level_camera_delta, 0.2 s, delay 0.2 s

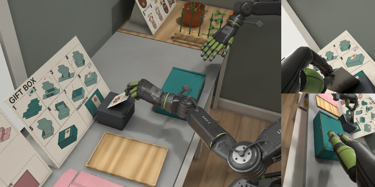R 364 827 1219, -8 99 -8, -74 -11 -67, 30, tips 56 104 74, 27 143 97, 4 153 102, -18 145 97, -40 123 85. L -29 802 933, -76 57 31, 53 82 -23, 0, tips 15 -43 123, 22 -52 125, 8 -52 124, -10 -43 56, -22 -42 51. Base. Camera 948, 1 65 76, 100 -1 0

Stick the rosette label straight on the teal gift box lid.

R440520519500480500501t500500500l500500500 L536459520502500503500t504477489i498515494m497512493r500500500l500500500 B500500500
